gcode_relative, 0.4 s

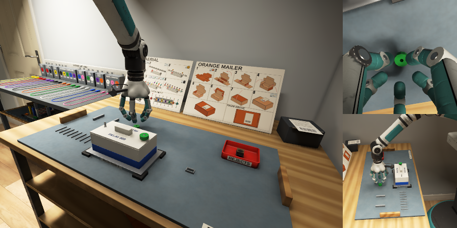R 725 18 66, -1 0 -100, 99 16 -1, 38, tips 0 -27 146, 26 -9 146, 16 22 147, -16 22 147, -26 -8 147. Base. Camera 166 -254 338, 90 21 -38, 25 -97 5

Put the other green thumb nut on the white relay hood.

G91 G1 X0.9 Y1.3 Z-8.1 A-0.3 B0.0 C1.8 S38.2
